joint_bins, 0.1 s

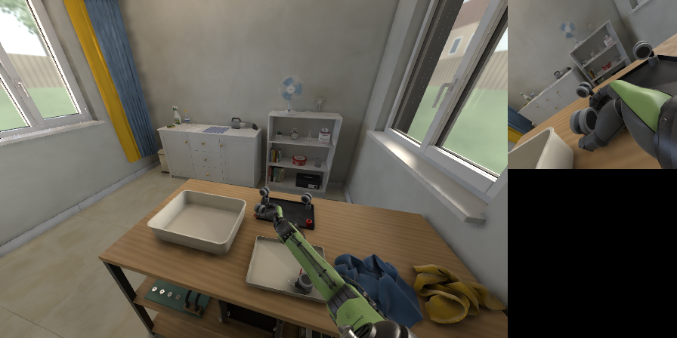R joints 12 36 74 -20 115, 645 -473 829, 89 29 -35, 30 -95 -2, 66, tips 15 6 124, 24 87 125, 6 87 125, -10 40 66. Torso joints 635. Base. Head -35 28. Camera 125 -53 1419, 73 -51 -47, -57 -82 0

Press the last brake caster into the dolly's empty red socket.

126 130 132 126 131 173 128 128 128 128 128 128 128 128 128 128 128 128 128 128 128 128 128 128
